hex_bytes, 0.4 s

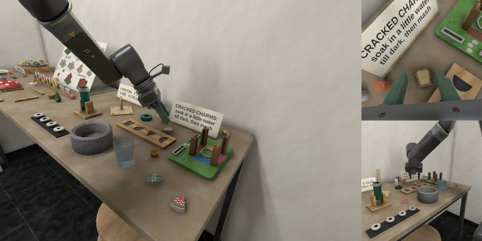R -30 254 558, 56 83 7, 12 0 -99, 48. Base. Camera 1114, 4 43 90, 100 -9 0

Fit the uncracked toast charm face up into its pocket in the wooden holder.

79A8059B2800800800913800800800
